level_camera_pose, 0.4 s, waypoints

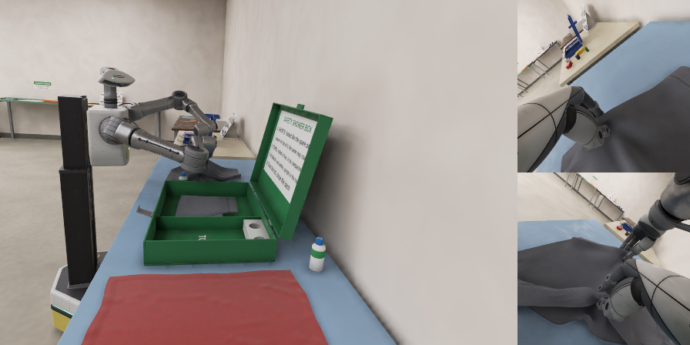R -297 505 1757, -2 100 6, -29 -6 95, 0, tips 18 47 132, 25 60 135, 8 57 134, -11 53 132. L -326 480 1928, 2 100 -8, 18 -8 -98, 0, tips 19 -50 130, 20 -66 135, 6 -65 134, -11 -61 132. Base. Camera 557, 2 26 96, 100 -8 0
R426626689498600506471494595000t500500500i500500500m500500500r500500500 L418620732502600492518492402000t500500500i500500500m500500500r500500500 B500500500

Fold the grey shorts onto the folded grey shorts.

R425632692500600501470499596000t505537478i495475487m498489494 Lt503470482i502526489m500510495
